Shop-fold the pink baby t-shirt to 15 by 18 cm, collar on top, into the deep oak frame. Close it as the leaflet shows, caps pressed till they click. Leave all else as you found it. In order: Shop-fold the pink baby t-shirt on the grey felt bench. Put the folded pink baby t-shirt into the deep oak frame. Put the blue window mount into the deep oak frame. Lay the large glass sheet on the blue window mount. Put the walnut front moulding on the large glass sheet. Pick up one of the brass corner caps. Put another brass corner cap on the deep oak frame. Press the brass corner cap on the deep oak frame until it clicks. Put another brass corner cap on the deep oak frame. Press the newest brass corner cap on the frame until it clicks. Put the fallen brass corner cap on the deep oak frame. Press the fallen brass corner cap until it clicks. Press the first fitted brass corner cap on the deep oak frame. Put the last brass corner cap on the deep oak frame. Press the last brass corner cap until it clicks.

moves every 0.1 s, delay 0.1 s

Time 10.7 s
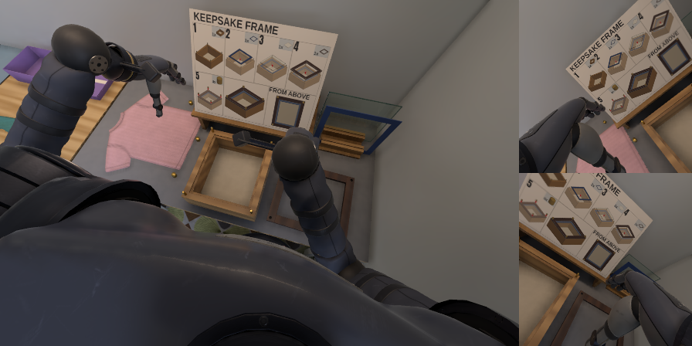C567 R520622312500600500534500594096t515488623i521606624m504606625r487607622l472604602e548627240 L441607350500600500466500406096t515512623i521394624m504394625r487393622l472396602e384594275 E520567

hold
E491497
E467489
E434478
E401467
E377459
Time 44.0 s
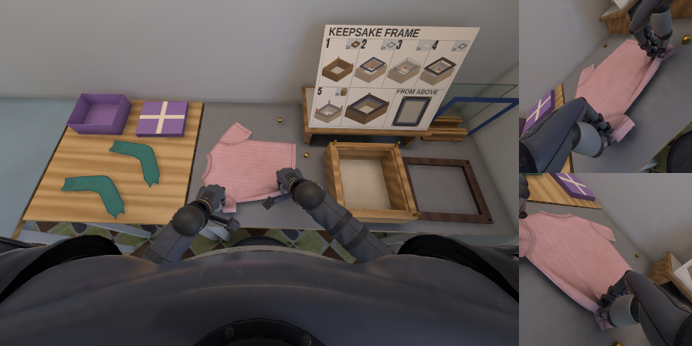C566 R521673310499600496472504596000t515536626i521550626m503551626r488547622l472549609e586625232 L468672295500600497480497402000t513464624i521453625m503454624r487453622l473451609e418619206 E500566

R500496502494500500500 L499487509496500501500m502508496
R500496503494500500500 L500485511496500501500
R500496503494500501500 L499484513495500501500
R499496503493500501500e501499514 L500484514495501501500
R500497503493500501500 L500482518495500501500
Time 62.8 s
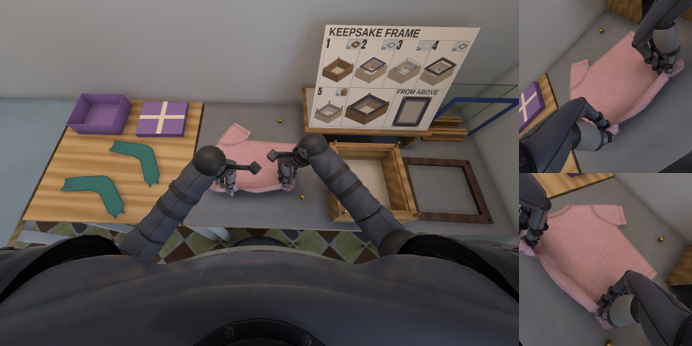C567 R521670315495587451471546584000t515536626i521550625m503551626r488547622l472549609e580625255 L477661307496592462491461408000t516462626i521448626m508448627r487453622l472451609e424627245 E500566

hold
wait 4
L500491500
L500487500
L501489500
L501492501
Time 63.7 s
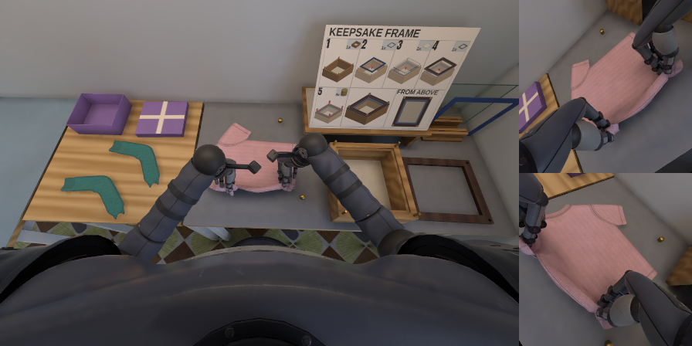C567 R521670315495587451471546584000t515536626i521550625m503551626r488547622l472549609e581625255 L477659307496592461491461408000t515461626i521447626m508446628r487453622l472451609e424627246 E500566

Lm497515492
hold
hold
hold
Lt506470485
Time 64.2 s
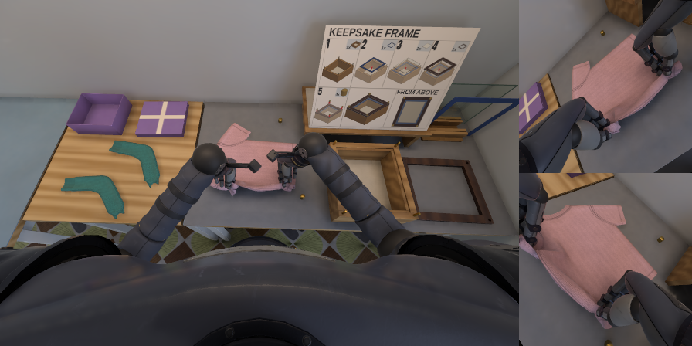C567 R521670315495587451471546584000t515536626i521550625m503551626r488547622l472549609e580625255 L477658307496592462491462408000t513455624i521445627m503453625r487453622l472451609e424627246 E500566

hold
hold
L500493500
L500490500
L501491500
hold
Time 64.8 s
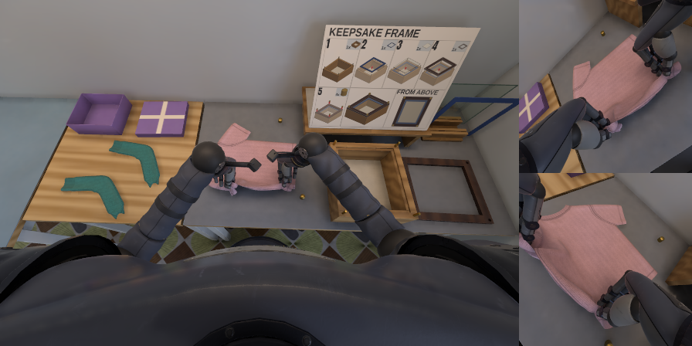C567 R521670315495587451471546584000t515536626i521550625m503551626r488547622l472549609e581625255 L477657307496592461491461408000t513454624i522444627m503452625r487453622l472451609e424627247 E500566

hold
hold
L500492500
L500490498
L500490499
L501492500
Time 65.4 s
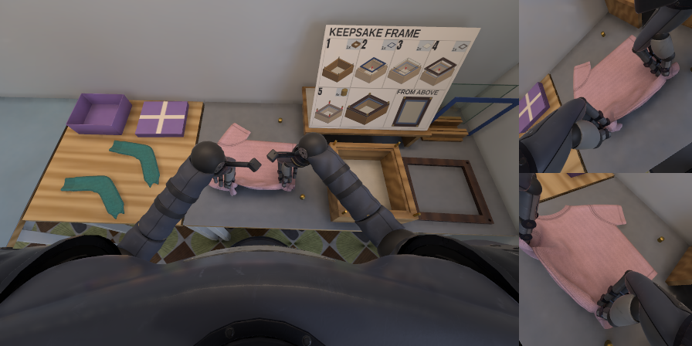C567 R521670315495587451471546584000t515536626i521550625m503551626r488547622l472549609e581625255 L477656306496592461491461408000t513453623i522442628m503452625r487453622l472451609e424627247 E500566

hold
hold
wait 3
L501491500
L501489500
L500490501
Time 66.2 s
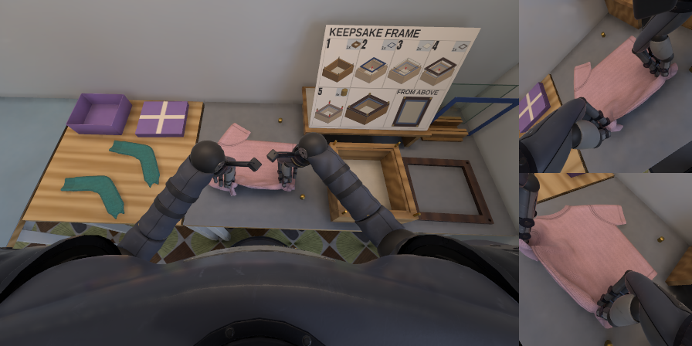C567 R521670315495587451471546584000t515536626i521550625m503551626r488547622l472549609e581625255 L477655306496592461491461408000t513452623i522441628m503451626r487453622l472451609e424627247 E500566

hold
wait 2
L501494500
L501496501
L501499503
L501504505500501500500
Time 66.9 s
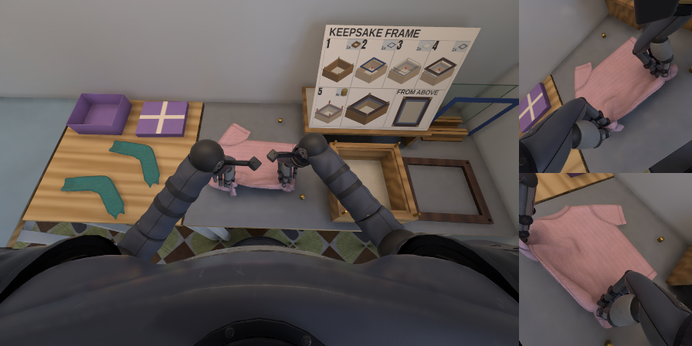C567 R521670315495587451471546584000t515536626i521550625m503551626r488547622l472549609e581625255 L477654306496592461491461408000t513452623i522442628m503451626r487453622l472451609e425627247 E500566

L501508507
L500510509500502499500
L500511510499503498500
L500511510499505498500
L500510510499507497500
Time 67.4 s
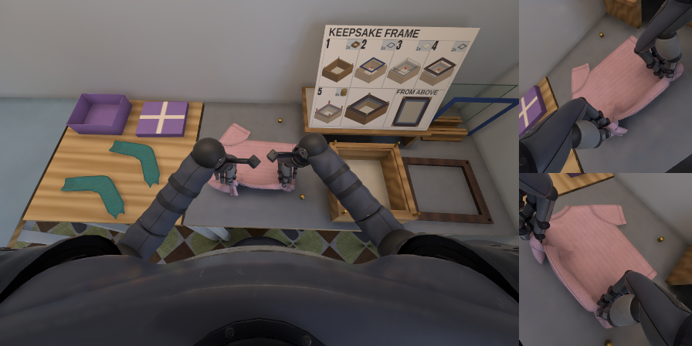C566 R521670315495587451471546584000t515536626i521550625m503551626r488547622l472549609e580625256 L477659311496592461488460409000t513452623i522442628m503451626r487453622l472451609e424627249 E500566

L500509510499509496500
L500508510498509496500
R500499500 L500507510498508497500
L500508511499507497500
L500510511499506497500
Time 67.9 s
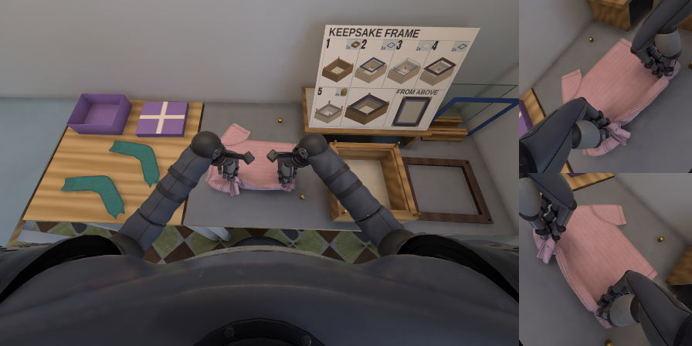C566 R521670315495587451471546584000t515536626i521550625m503551626r488547622l472549609e580625256 L477664316496591459472459413000t513452623i522442628m503451626r487453622l472451609e423626254 E500566

L500513511499505498500
L500513510500503498500
L500512509
L500510506
L500507504
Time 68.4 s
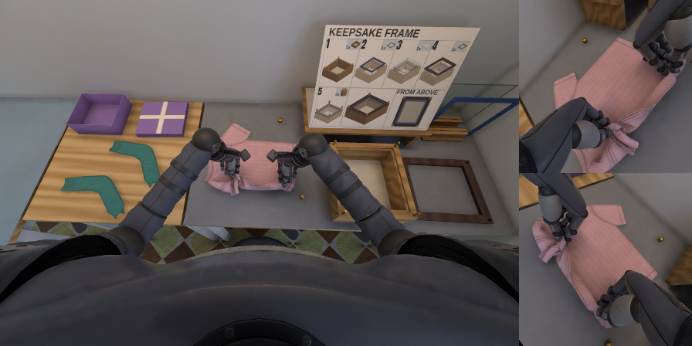C566 R521670315495587451471546584000t515536626i521550625m503551626r488547622l472549609e580625256 L477670322496591458464459416000t513452623i522442628m503451626r487453622l472451609e423625258 E500566

L500504503
hold
hold
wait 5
L500501500t505478488i497522491m501507496r500498500l500498500
Lt503497497i499506497m501495499r500493500l498490501
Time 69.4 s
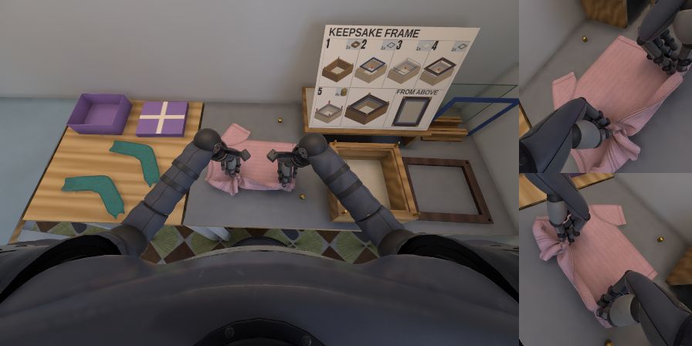C566 R521670315495587451471546584000t515536626i521550625m503551626r488547622l472549609e580625256 L477673323496591458464459416000t513452623i522442628m503451626r487453622l472451609e424625258 E500566

Lt503515501i500492498m500480502r499476502l499479501
Lt504521502i501486498m501479500r499474501l500477500
Lt502528502i500484498m501484500r501483499l502485499
Lt500518501i500490500m501492499r501494498l501493499
Lt500508500i500497500l501497499
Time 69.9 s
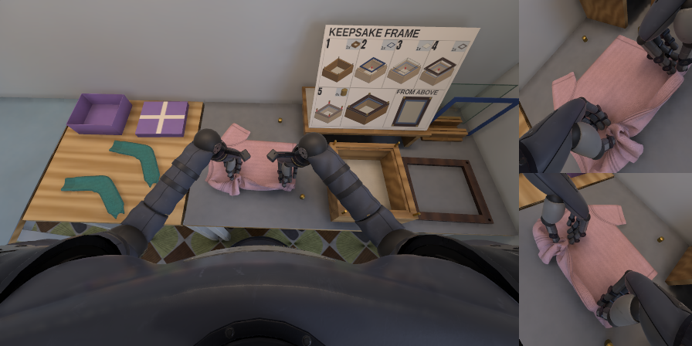C566 R521670315495587451471546584000t515536626i521550625m503551626r488547622l472549609e580625256 L477673323496591458464460416026t516471625i521430625m503431626r487428623l472428610e424625258 E500566

Lt500501500
Lt500499500i500501500
Li500501500
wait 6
L500494501
L500489501
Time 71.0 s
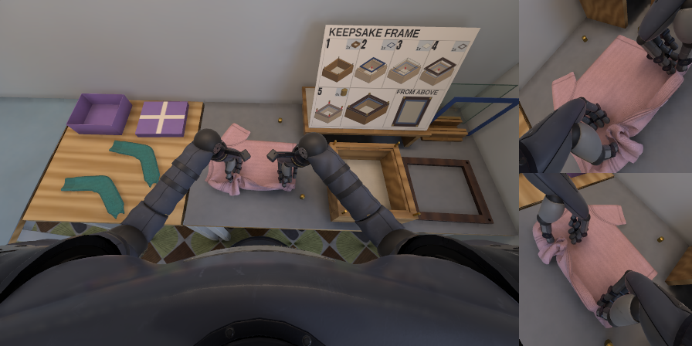C566 R521670315495587451471546584000t515536626i521550625m503551626r488547622l472549609e580625256 L477673323496591458464460416036t515479625i521428625m504427626r488427622l472425609e424625258 E500566

L500484501501500500500
L500482499502499500500
L500486494505498500500
L500494488508498500500
L500499484511497500500
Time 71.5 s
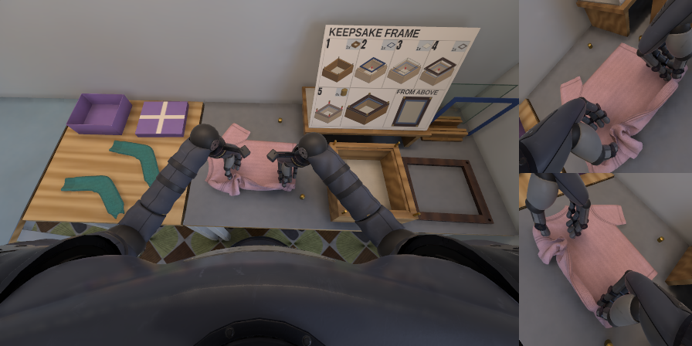C567 R521670315495587451471546584000t515536626i521550625m503551626r488547622l472549609e580625255 L477665322497592462465463414036t515479625i521428625m504427626r488427622l472425609e423625257 E500566

L499500482512496500500
L500500481512496500500
L500501482512496500500
L500501482512496499500
L500501483511497499500
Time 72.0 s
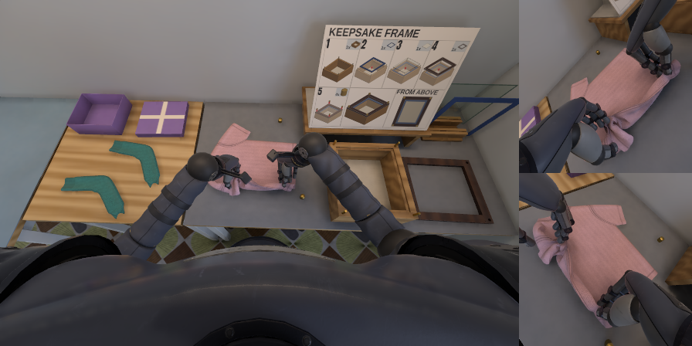C566 R521670315495587451471546584000t515536626i521550625m503551626r488547622l472549609e580625256 L477665314499598482471483406036t515479625i521428625m504427626r488427622l472425609e418626240 E500566

L500501485509497500500
L500501488508498500500
L500501492506498500500
L500501495503499500500
L501500497
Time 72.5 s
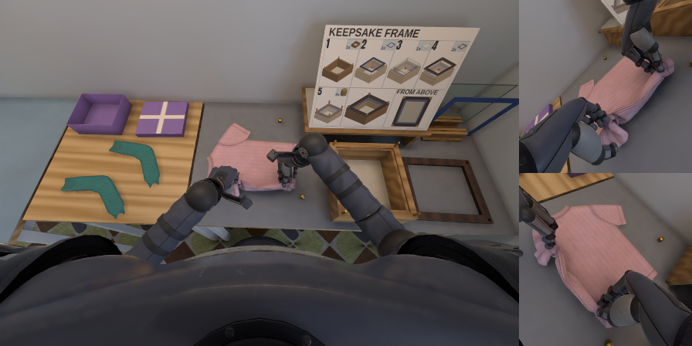C566 R521670315495587451471546584000t515536626i521550625m503551626r488547622l472549609e580625256 L477666308500600499476499403036t515479625i521428625m504427626r488427622l472425609e416624226 E500566

L500500499501500500500
hold
hold
L500502499
L500505498
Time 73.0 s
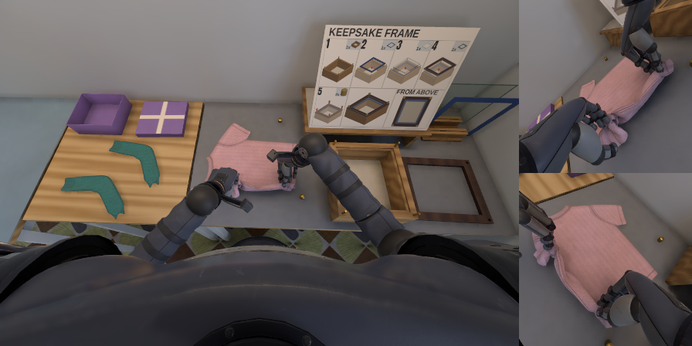C566 R521670315495587451471546584000t515536626i521550625m503551626r488547622l472549609e580625256 L477666307500600500476500403036t515479625i521428625m504427626r488427622l472425609e416624225 E500566

L500509496
L500511495e497499498
L500513497
L499514499
L500513499
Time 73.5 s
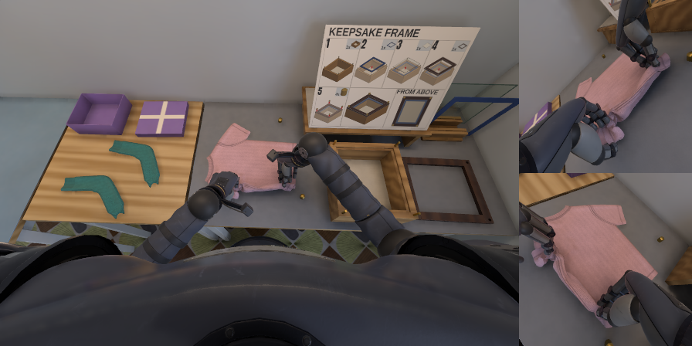C566 R521669315495587451471546584000t515536626i521550625m503551626r488547622l472549609e580625256 L477670306500600500476500403036t515479625i521428625m504427626r488427622l472425609e415624224 E500566

L500510499
L500507500
L500505500
hold
hold
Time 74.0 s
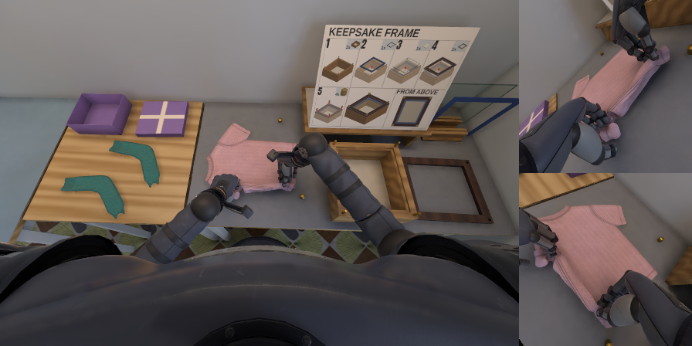C566 R521669315495587451471546584000t515536626i521550625m503551626r488547622l472549609e580625256 L477675306500600501476501403036t515479625i521428625m504428625r488427622l472425609e415624223 E500566

Lt500495500i500503500m500504500r500504500l500505500
Lt500494500i500504500m500505500r500505500l500506500
L500503500i500504500m500505500r500505500l500506500
Lt500495500i500504500m500505500r500505500l500505500
Lt499495500i500504500m500505500r500505500l500505500
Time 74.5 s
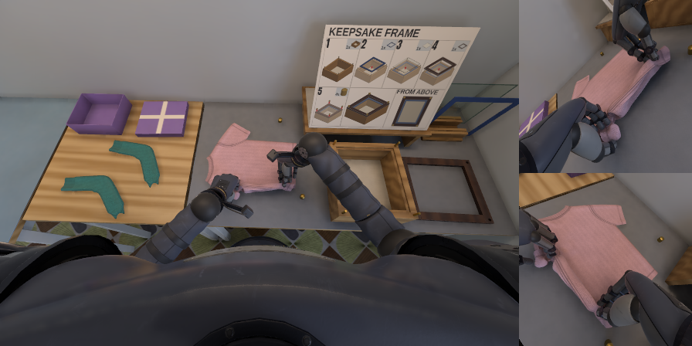C566 R521669315495587451471546584000t515536626i521550625m503551626r488547622l472549609e580625256 L477675306501600501476501403026t516473625i521432625m504433625r488432622l472431609e415624223 E500566

Lt499495500i500504500m500505500r500505500l500505500
Lt500495500i500504500m500505500r500505500l500505500
Lt500495500i500505500m500505500r500505500l500504500
Lt500495500i500505500m500505500r500505500l500504500
Lt500495500i500505500m500505500r500505500l500504500
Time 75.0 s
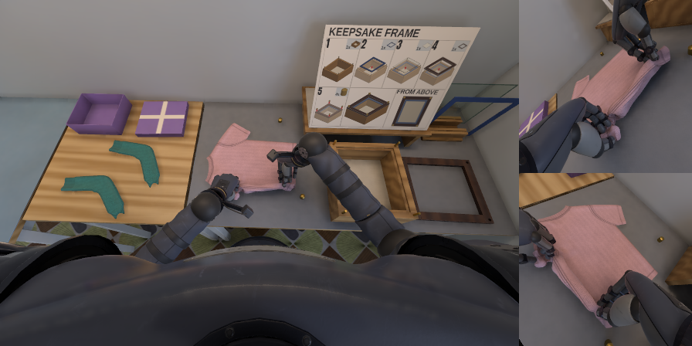C566 R521669315495587451471546584000t515536626i521550625m503551626r488547622l472549609e580625256 L477675306501600501476501403013t515466625i521436626m504440625r488440622l472438609e416624223 E500566

Lt500494500i500506500m500505500r500505500l500504500
Lt500494500i500506500m500505500r500505500l500504500
Lt500494500i500506500m500505500r500505500l500505500
Lt500492499i500507499m500506499r500505500l501505500
Lt500492499i500508499m500507499r500506500l501505500
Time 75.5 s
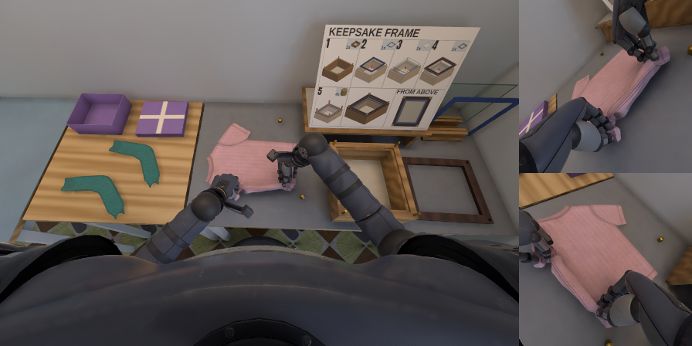C566 R521669315495587451471546584000t515536626i521550625m503551626r488547622l472549609e580625256 L477675306501600501476501403002t515461626i521442626m504446626r487448622l472445609e416624223 E500566

Lt500494499i500508499m500507499l501505500
Lt500491497i500505498m501504498
Lt502475491i499513495m501509496l500502500
Lt503463485i498518492m501512494
Lt504460482i498521491m501513493
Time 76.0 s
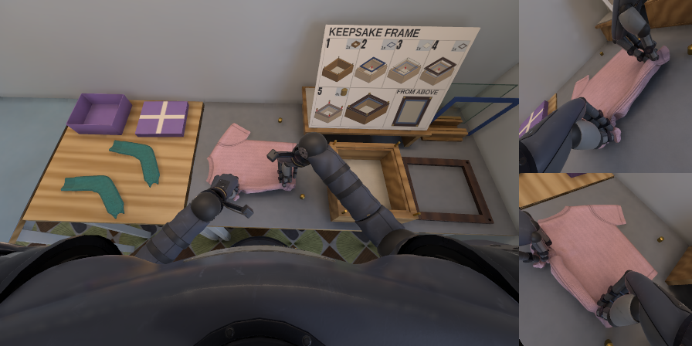C566 R521669315495587451471546584000t515536626i521550625m503551626r488547622l472549609e580625256 L477675306500600501476501403000t516460626i522446626m504448627r487453622l473451609e416624223 E500566

Lm502512494
hold
hold
L499502501
hold
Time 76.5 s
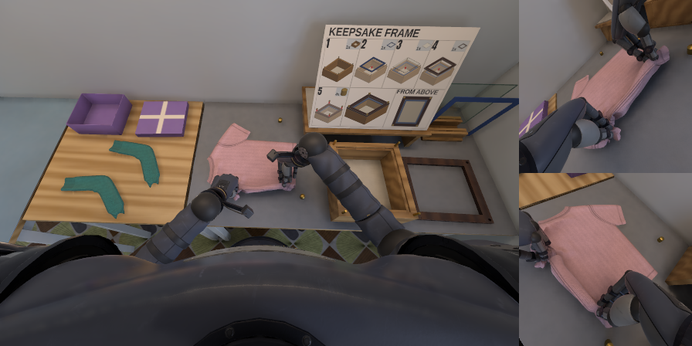C566 R521669315495587451471546584000t515536626i521550625m503551626r488547622l472549609e580625256 L477675306500600501476501403000t516456625i520444627m503450626r487453622l472451609e416624223 E500566

hold
L499502501
hold
hold
L500502501
L500502502
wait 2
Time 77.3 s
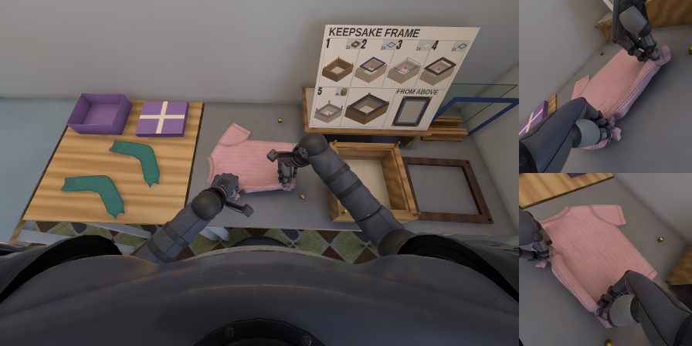C566 R521669315495587451471546584000t515536626i521550625m503551626r488547622l472549609e580625256 L478675306500600501476501403000t516456625i520444627m503450626r487453622l472451609e416624224 E500566

L499502501
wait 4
L499499500
L499496499
L500496499
hold
hold
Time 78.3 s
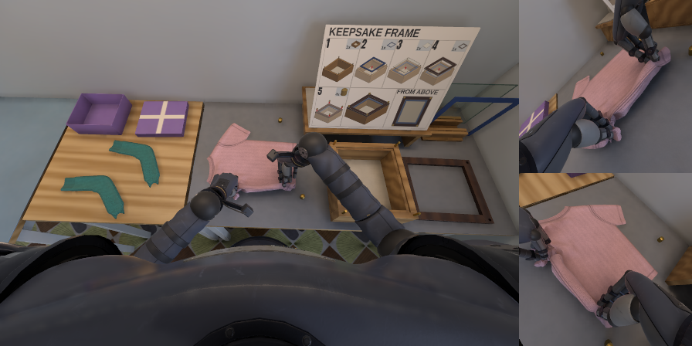C566 R521669315495587451471546584000t515536626i521550625m503551626r488547622l472549609e580625256 L477674306500600500476500403000t516456625i520444627m503450626r487453622l472451609e416624224 E500566

hold
hold
L500498499
L500495497
L499494496
L499495497
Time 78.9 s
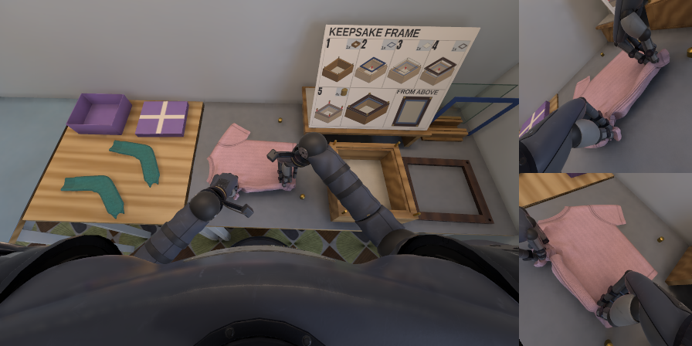C566 R521669315495587451471546584000t515536626i521550625m503551626r488547622l472549609e580625256 L477673305500600500476500403000t516456625i520444627m503450626r487453622l472451609e415624223 E500566

L500497498
hold
L501498500500500500500t503465483
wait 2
L500499498
L500501495
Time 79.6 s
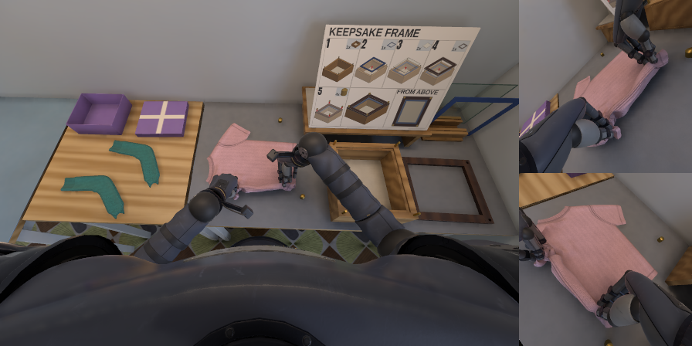C567 R521669315495587451471546584000t515536626i521550625m503551626r488547622l472549609e580625256 L477672304500600500476500403000t516456625i520444627m503449627r487453622l472451609e415623222 E500566

L500502494
L499503494
L499503493
L499503493
L500502493
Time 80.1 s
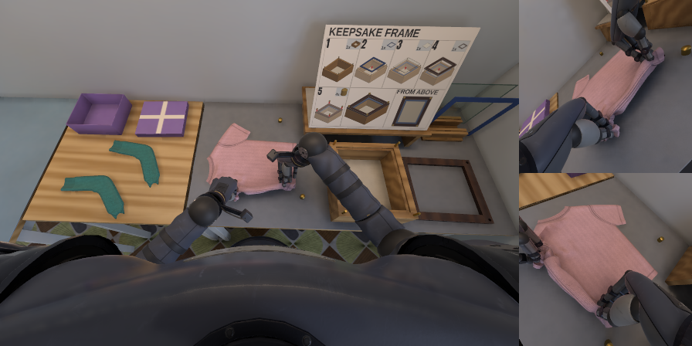C567 R521669315495587451471546584000t515536626i521550625m503551626r488547622l472549609e580625256 L477673302500600500476500403000t516456625i520444627m503449627r487453622l472451609e415623220 E500566

L500501493
L500500492
L500500491
L500500490
L500500490
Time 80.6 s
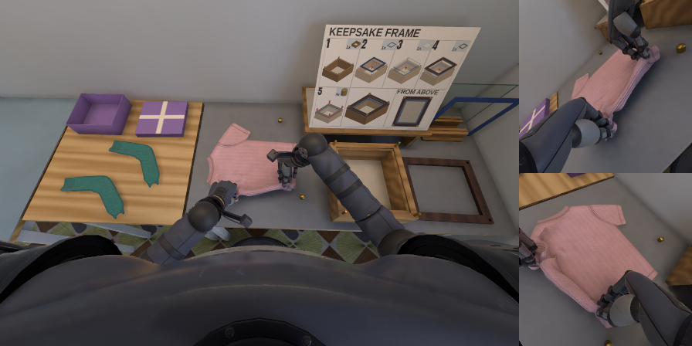C567 R521669315495587451471546584000t515536626i521550625m503551626r488547622l472549609e580625255 L477674299500600501476501403000t517455625i519443627m503449627r487453622l472451609e414622217 E500566

L500499489
L501499489
hold
hold
L501499494
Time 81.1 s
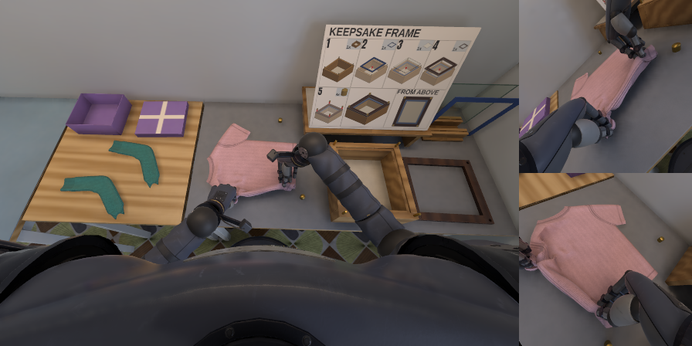C567 R521669315495587451471546584000t515536626i521550625m503551626r488547622l472549609e580625255 L476674296500600501476501403000t517452624i520439628m503449627r487453622l472451609e414621214 E500566

hold
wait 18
L501499492
L500499490
L500499489
L500499488
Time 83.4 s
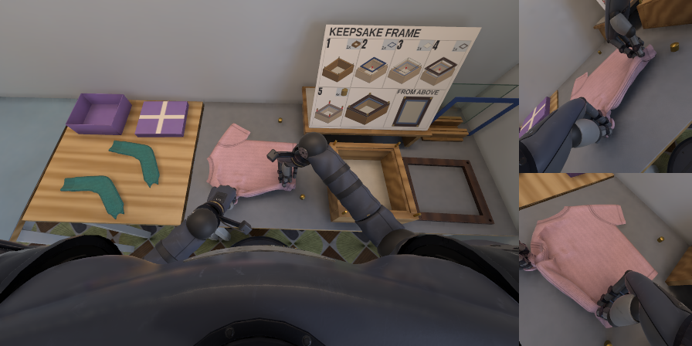C567 R521669315495587451471546584000t515536626i521550625m503551626r488547622l472549609e580625255 L476674295500600501477501403000t517450624i520437628m503449627r487453622l472451609e413620213 E500566

L501499488
L501499489
L501499490
hold
hold
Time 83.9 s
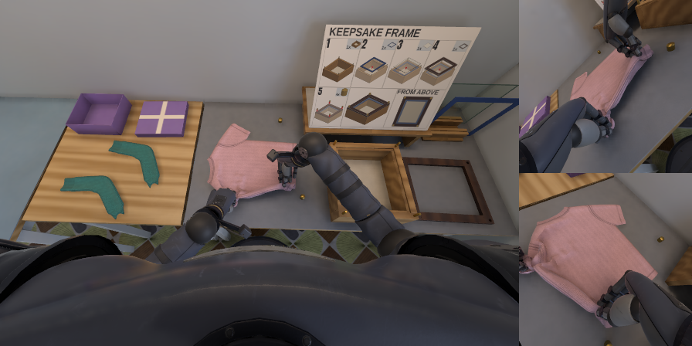C567 R521669315495587451471546584000t515536626i521550625m503551626r488547622l472549609e580625255 L476674293500600501477501403000t517450624i520437628m503449627r487453622l472451609e413620211 E500566

hold
L500499491
L500499489
L501499488
L501499488
L501499488
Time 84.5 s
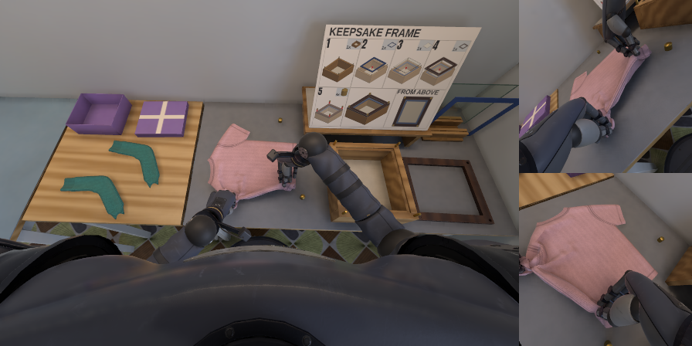C567 R521669315495587451471546584000t515536626i521550625m503551626r488547622l472549609e580625255 L476674291500600501476501403000t517449624i520437628m503449627r487453622l472451609e413619210 E500566

L501499488
hold
hold
hold
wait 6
R500499496502500500500 L500499491497501500500
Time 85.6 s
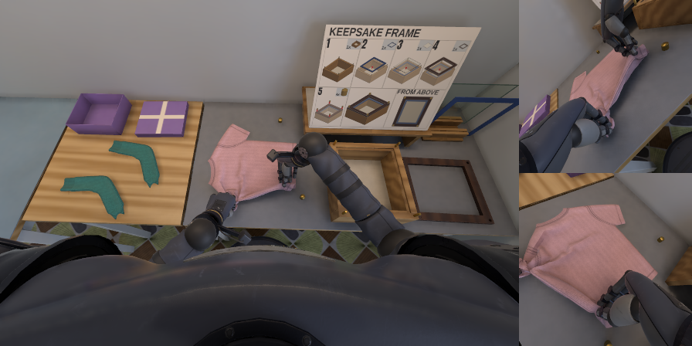C567 R521669315495587451471546584000t515536626i521550625m503551626r488547622l472549609e580625255 L476674289500600501476501403000t517449623i520436628m503449627r487453622l472451609e413618208 E500566

R500500493504500500500 L500498489495502500500
R499500491505500500500 L500498488494502500500
R499500491504500500500 L501499488493502500500
R500500492504500499500 L501499488493502500500
R500500492504500499500 L500499488494502500500
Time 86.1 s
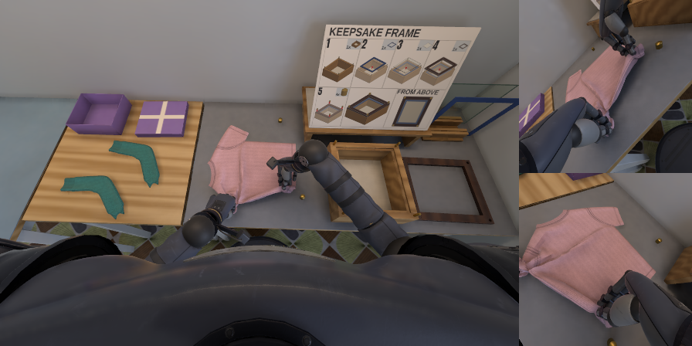C567 R521670312495590456471541587000t515536626i521550625m503551626r488547622l472549609e582625251 L476674287500600493474493404000t517448623i520436629m503449627r487453622l472451609e411618210 E500566

R499500492504500500500 L500499488494502499500
R499500492504500500500 L500499488493502499500
R499500492505500499500 L500499488493502500500e494499507
R499500492505500499500 L500499488493502500500
R500501492504500500500 L500500488493502500500
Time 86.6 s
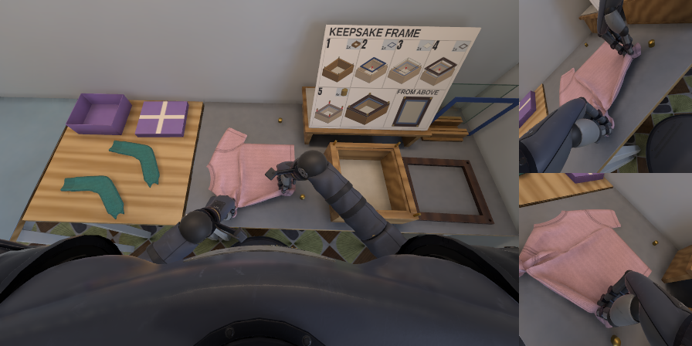C567 R521671309497593464471534590000t515536626i521550626m503551626r488547622l472549609e584625246 L475674284500599484471485406000t517448623i520436629m503449627r487453622l472451609e409618213 E500566

R500501492504500500500 L500500488493503500500
R499500491504500500500 L500500487493503500500
R499500492504500500500 L500500487493502500500
R499500492504500499500 L500500488493502500500
R500500492505500499500 L500500488493502500500
